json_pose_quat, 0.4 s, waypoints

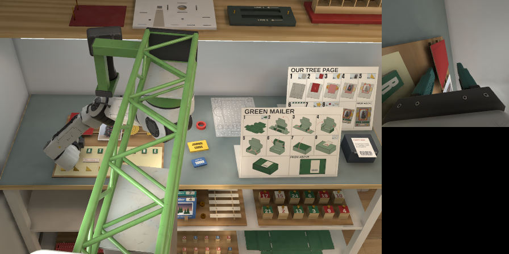R 743 464 846, 96 13 -26, 26 4 97, 56. Base. Camera -590 -126 2225, 72 5 -69, 10 -99 3
{"arm": {"position": [0.743, 0.464, 0.846], "rotation": [0.401, 0.522, 0.598, 0.457], "gripper": 0.056}, "base": [0.000, 0.000, 0.000]}

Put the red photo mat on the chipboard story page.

{"arm": {"position": [0.751, 0.465, 0.845], "rotation": [0.401, 0.522, 0.599, 0.456], "gripper": 0.015}}
